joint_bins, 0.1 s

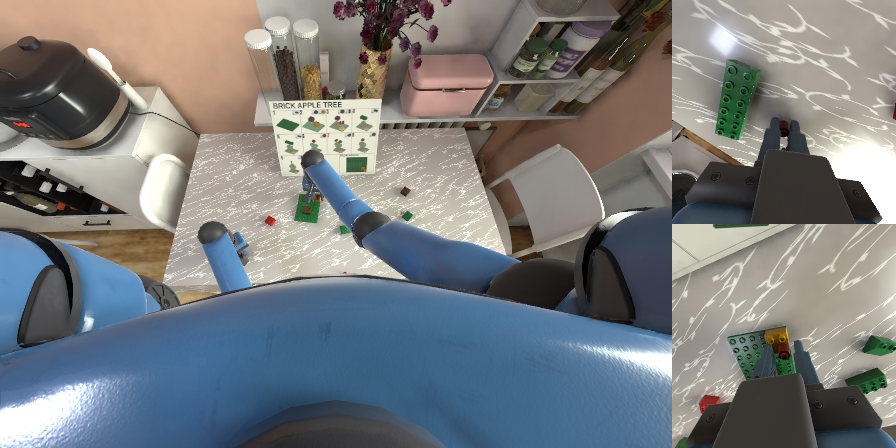R joints -30 34 50 0 -84 39, 551 56 45, 0 0 -100, -15 -99 0, 29. L joints 29 -12 106 0 -94 6, 324 350 19, 0 0 -100, 57 -82 0, 15. Torso joints 726. Base. Camera 88 -2 857, 38 -1 -92, -3 -100 0

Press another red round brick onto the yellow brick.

128 127 132 128 125 128 77 128 128 131 128 125 128 0 128 128 128 128
